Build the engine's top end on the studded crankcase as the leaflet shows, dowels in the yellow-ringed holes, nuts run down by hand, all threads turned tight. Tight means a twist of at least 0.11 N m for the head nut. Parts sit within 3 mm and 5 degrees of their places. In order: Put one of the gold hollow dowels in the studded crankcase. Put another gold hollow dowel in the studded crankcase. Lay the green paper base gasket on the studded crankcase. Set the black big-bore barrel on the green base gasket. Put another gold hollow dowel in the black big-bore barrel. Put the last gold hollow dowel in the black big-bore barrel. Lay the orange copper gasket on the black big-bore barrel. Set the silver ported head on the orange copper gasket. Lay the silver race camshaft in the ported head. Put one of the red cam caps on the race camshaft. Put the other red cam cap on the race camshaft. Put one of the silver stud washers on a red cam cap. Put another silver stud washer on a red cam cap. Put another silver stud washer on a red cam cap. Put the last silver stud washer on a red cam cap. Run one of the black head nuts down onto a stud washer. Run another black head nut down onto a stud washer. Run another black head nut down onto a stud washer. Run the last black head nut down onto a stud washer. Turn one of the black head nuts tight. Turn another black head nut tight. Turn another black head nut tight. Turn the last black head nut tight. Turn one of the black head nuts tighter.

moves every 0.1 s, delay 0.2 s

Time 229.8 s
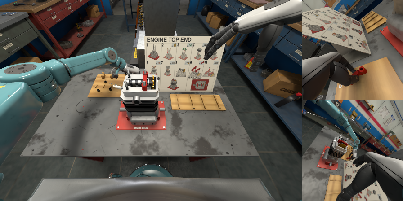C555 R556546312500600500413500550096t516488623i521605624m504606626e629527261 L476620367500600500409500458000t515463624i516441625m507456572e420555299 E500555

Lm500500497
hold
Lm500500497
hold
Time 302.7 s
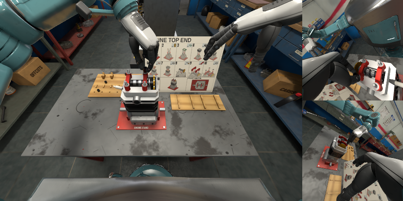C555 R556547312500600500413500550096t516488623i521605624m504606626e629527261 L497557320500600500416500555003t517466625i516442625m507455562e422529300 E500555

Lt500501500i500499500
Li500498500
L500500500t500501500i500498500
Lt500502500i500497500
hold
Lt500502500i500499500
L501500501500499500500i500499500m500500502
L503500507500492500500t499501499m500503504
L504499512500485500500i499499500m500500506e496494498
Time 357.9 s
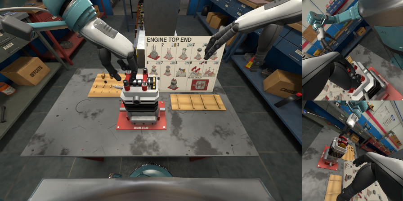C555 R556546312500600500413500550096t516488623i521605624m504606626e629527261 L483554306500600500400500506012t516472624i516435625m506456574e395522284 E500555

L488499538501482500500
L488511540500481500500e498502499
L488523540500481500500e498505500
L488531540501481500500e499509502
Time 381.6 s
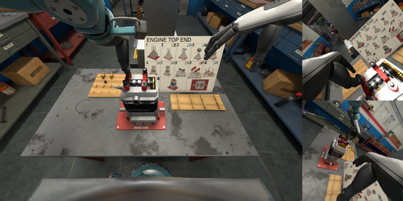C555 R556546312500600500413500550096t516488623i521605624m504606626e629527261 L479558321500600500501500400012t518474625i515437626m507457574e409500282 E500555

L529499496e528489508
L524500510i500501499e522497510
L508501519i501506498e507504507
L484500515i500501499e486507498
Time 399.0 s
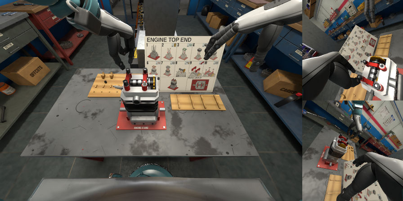C555 R556546312500600500413500550096t516488623i521605624m504606626e629527261 L482553319500600500445500417010t515471624i515436626m506456574e398507279 E500555

L500512500
L500507500
hold
hold
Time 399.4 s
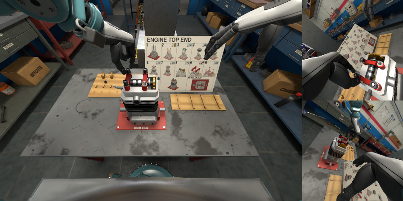C555 R556546312500600500413500550096t516488623i521605624m504606626e629527261 L482558319501600500445500417010t515471624i515436626m506456574e398509280 E500555

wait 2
L500500500t500499500i500501500
hold
L500500500500491500500
L500500500500476500500
L500500500500473500500e518482502
L500500500500485500500
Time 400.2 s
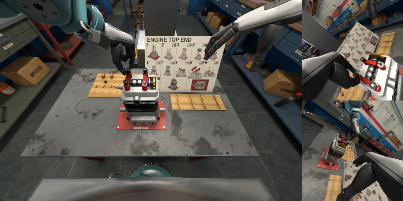C555 R556546312500600500413500550096t516488623i521605624m504606626e629527261 L482558319501600500459500409009t515470625i515436626m506456574e400507280 E500555

hold
hold
hold
hold
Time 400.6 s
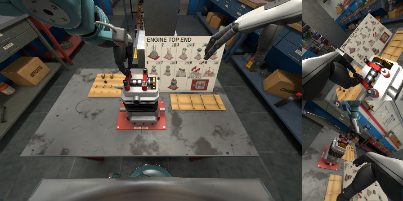C555 R556546312500600500413500550096t516488623i521605624m504606626e629527261 L482558319501600500472500404009t515470625i515436626m506456574e403504280 E500555

Lt500495500i501506500
hold
Lt500495500
Lt500495500i500501500
Lt501488496i502514495m500500499
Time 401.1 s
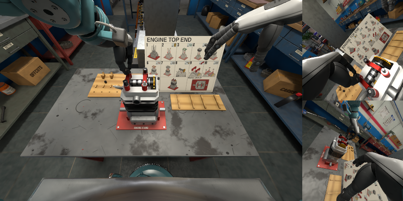C555 R556546312500600500413500550096t516488623i521605624m504606626e629527261 L482558319501600500472500404003t515466625i516440626m506456574e403504280 E500555

Lt502475489i504526488m500500497
Lt504466482i507535480
Lt504467483i506534481m500500497
Li506534481m500500497
Lm500500497
Lm500500497
hold
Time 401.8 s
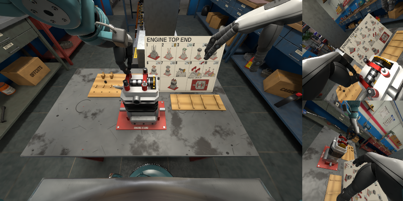C555 R556546312500600500413500550096t516488623i521605624m504606626e629527261 L482558319501600500472500404000t516464624i516442625m506456570e403504280 E500555

Lm500500497
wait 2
L500499500500505500500m500500497
L500499500500511500500
L500499500500513500500
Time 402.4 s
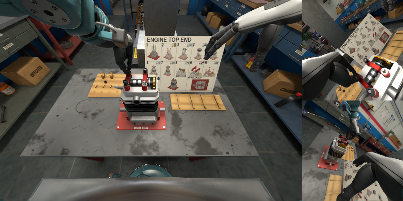C555 R556546312500600500413500550096t516488623i521605624m504606626e629527261 L482558319501600500471500404000t516464624i516442625m507456566e403504280 E500555

L501499500500513500500
L501499500500514500500
L501499499500513500500
L501499499500508500500
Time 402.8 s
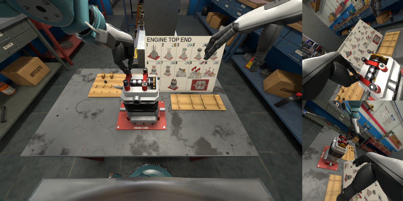C555 R556546312500600500413500550096t516488623i521605624m504606626e629527261 L482558319500600500453500412000t518464624i516442625m507456563e399507280 E500555

hold
Lt499467484m500499499
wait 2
L501499499500505500500
L501499499500511500500
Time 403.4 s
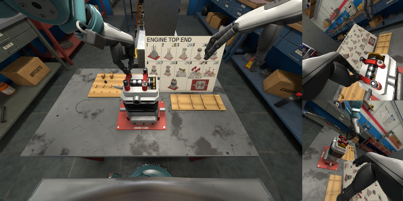C555 R556546312500600500413500550096t516488623i521605624m504606626e629527261 L482558319500600500445500417001t519464624i516442625m507455563e397509280 E500555

L502499499500513500500
L502500499500514500500t497468484
L502500499499514500500e496505500
L502499499499514500500
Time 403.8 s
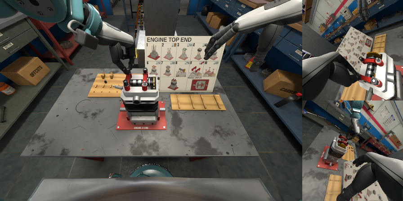C555 R556546312500600500413500550096t516488623i521605624m504606626e629527261 L482558320500600500435500424001t520464624i516442625m507455563e396511280 E500555

L502499499500513500500
L502500498500513499500
Lt494468484i507535481
L502499498499503500500
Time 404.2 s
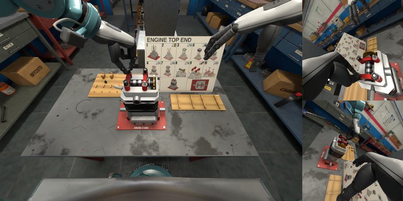C555 R556546312500600500413500550096t516488623i521605624m504606626e629527261 L482558320500600500420500440001t521464624i516442625m507455563e394515280 E500555

hold
hold
L502500498500501500500t493467484i507535480
hold
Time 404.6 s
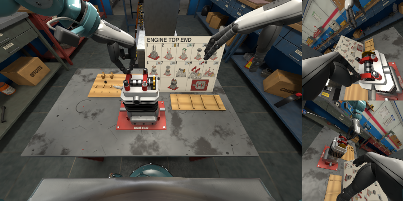C555 R556546312500600500413500550096t516488623i521605624m504606626e629527261 L482558320500600500418500443001t521464624i516442626m507455562e394515280 E500555

L500500500500500500500
Lt492467484
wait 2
Lt492472487i506531484
Lt496488496i503514495
Lt500501500i500499500
Lt500501500
L501500499t499501500i499498500
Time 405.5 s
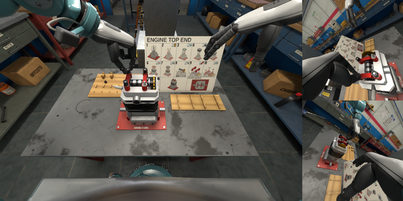C555 R556546312500600500413500550096t516488623i521605624m504606626e629527261 L482558320500600500418501443001t521465624i516442626m507455562e394516280 E500555

Lt499502500i500499500
Lt499504500i500496500m500500501
Lt496506499i500494499m500500502
Lt495504500m500501507
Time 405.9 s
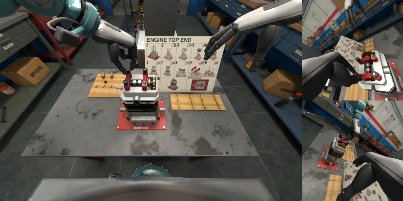C555 R556546312500600500413500550096t516488623i521605624m504606626e629527261 L482558320500600500418500443005t522467625i515439626m507455562e394516281 E500555

Lt495502500i499498500m500501504
Lm500501507
Li500501500m500499504
Lt499500500
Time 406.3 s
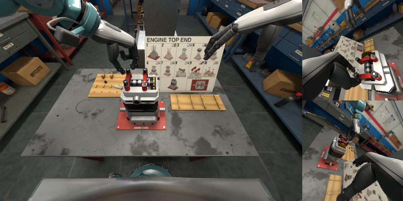C555 R556546312500600500413500550096t516488623i521605624m504606626e629527261 L482558320500600500418500443012t517472624i515434625m507456568e394516281 E500555

Lm499500502
Lm499500502
L500495499500501500500
L500489499m500500502
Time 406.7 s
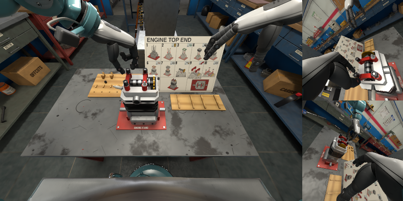C555 R556546312500600500413500550096t516488623i521605624m504606626e629527261 L482558320500600500418500443012t515472624i515435625m506456572e394516281 E500555

L498489502499497500500
L493493507500493500500m500501501
L487503512500489500500
L482514516500485500500
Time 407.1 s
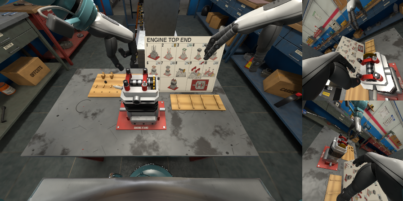C555 R556546312500600500413500550096t516488623i521605624m504606626e629527261 L482555320500600500419500441012t515472624i515434625m506456574e394514280 E500555

L479521519500483500500
L478523520500482500500
L479524519500482500500e494506497
L479525519500482500500e496505498
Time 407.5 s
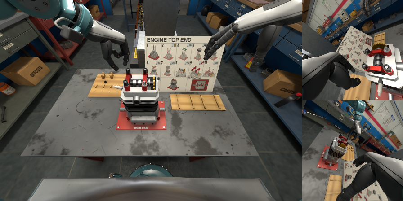C555 R556546312500600500413500550096t516488623i521605624m504606626e629527261 L474561328501600500434500425011t515472624i515434625m506457574e392516278 E500555

L479524519501482501500
L479524519501482501500
L479524519500482500500
L479525519500482500500
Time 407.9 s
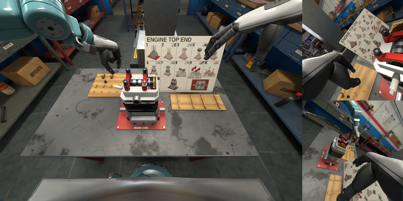C555 R556546312500600500413500550096t516488623i521605624m504606626e629527261 L463572337500600500460500408011t515472624i515434625m506457574e389520278 E500555

L479525519500482500500
L479524519501482500500
L479524519501482501500
L479525519500482501500e506508508
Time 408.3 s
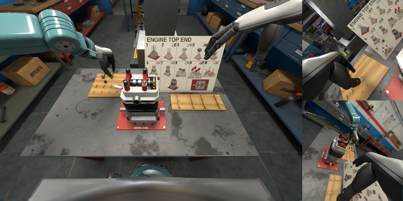C555 R556546312500600500413500550096t516488623i521605624m504606626e629527261 L454583345501600500486500401011t515472624i515434625m506457574e390525280 E500555

L480525519500482500500e506509508
L479524519501482500500e506511508
L479524519501483500500e508510509
L479524519500483500500
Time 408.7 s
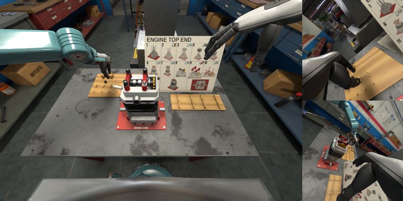C555 R556546312500600500413500550096t516488623i521605624m504606626e629527261 L445594353501600500514500401011t515472624i515434625m506457574e392529283 E500555

L479524519500482501500
L479525519500482501500
L479525519501482500500
L479524519501482500500
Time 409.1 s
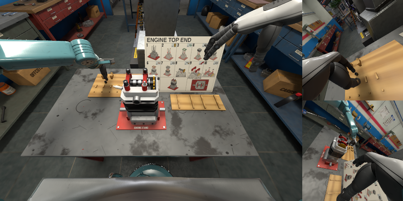C555 R556546312500600500413500550096t516488623i521605624m504606626e629527261 L437604361500600500536500407011t515472624i515434625m506457574e395533287 E500555

L481522517500483500500
L484520515500485500500
L489513510501491501500
L495505504501497501500
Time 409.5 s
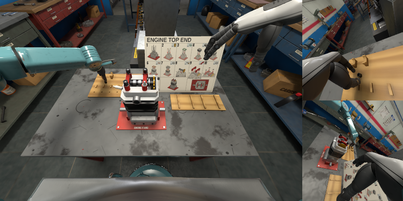C555 R556546312500600500413500550096t516488623i521605624m504606626e629527261 L428614369501600500559499419011t515472624i515434625m506457574e401540291 E500555

hold
hold
hold
L500507501t500501500i500499500
L501513502499499500500e507504504
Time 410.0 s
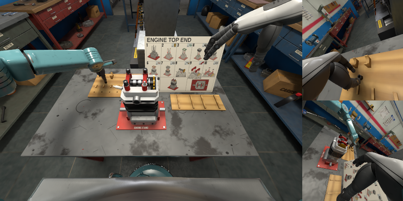C555 R556546312500600500413500550096t516488623i521605624m504606626e629527261 L426616371500600501563500423011t515472624i515434625m506457574e404542293 E500555

L501515501
L501512501
L499508499
hold
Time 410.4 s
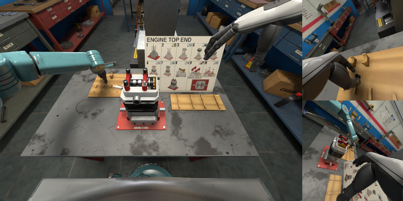C555 R556546312500600500413500550096t516488623i521605624m504606626e629527261 L426620371500600500564500423012t515473624i516434625m506457574e406544294 E500555

L500500500
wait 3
Lt500495500i500504500
hold
Lt500495500i500504500
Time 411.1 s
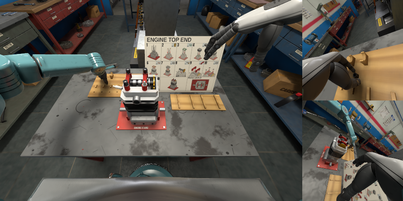C555 R556546312500600500413500550096t516488623i521605624m504606626e629527261 L426622371500600500564500423012t515472624i516434625m506457574e406545294 E500555

Lt500496500i500504500
Lt500496500i500504500
Lt500496500i500504500
Lt500499500i500501500
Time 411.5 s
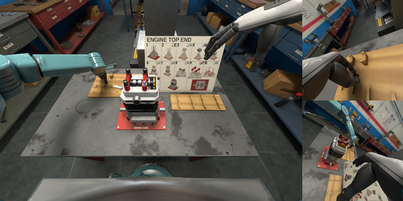C555 R556546312500600500413500550096t516488623i521605624m504606626e629527261 L426622371500600500564500423004t515467624i516439625m506457574e406545294 E500555

Lt500496499i500504499
Lt500493497i501508497m500500497
Lt501490496i502510496
Lm500500497
Lt501489497i502509497m500500497
